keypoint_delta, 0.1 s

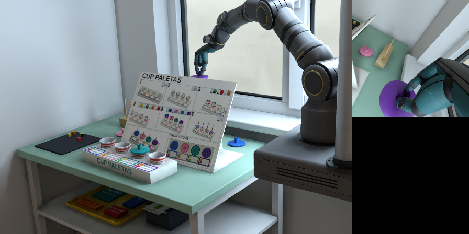R 68 382 1817, -18 98 -10, -53 -1 85, 3, tips 14 28 104, 13 52 105, 5 37 56. Base. Camera 640, -2 29 96, 100 6 0

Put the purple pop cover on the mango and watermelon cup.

R484449466497501504503501497t501505499i500496499m500500500 B500500500
